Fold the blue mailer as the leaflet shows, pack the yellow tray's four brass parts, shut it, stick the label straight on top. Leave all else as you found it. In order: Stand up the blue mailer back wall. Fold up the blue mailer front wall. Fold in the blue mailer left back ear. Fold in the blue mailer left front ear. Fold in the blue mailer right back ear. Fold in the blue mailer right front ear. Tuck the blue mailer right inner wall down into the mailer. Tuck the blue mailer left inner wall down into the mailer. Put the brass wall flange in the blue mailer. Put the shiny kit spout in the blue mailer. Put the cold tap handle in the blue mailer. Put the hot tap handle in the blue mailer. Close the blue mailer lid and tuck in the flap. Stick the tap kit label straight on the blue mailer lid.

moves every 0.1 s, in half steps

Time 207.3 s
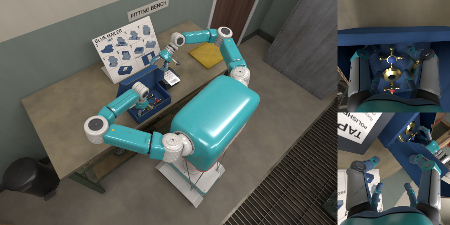C559 R491705449441564450452423458080t500453624i550500623m500547623r454500624e593677492 L470735394493599509401492509078t500541623i544500625m500449624r459500623e436674328

R514452525i497500500 L502400493501498501500t500506500i504500499m500502500r494500501
R513454523i497500500 L498398477i503500499m500503499
R509462519 L491410457m500502499r496500500
R505476509 L479432432
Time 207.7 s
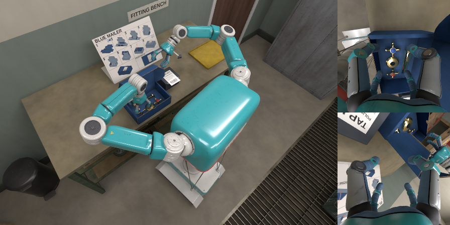C559 R493696454442564450451423458080t500453624i547500623m500547623r454500624e596673492 L469715388492599509401492508080t500546623i547500623m500453623r454500623e437662321

L469452415m500501500
R501498499 L449466414497500500500
L433472423496500498500
L421476431496500496500
